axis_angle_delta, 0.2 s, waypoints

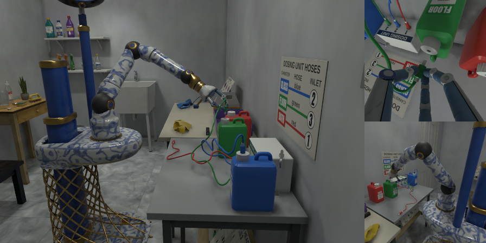R 661 25 250, 74 -37 -56, 48 87 6, 6, tips 0 -23 144, 5 1 147, -5 2 147. Base. Camera 531 -1224 529, -6 96 -27, 100 6 -2

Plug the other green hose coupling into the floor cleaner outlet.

position: 0.0 0.0 -1.1; rotation: -0.97 -0.23 0.01 1.1; gripper: 3.1; thumb: 0.0 2.4 -1.2; index: -3.4 -1.8 -3.3; middle: 3.4 -1.9 -3.3
base: 0.0 0.0 0.0
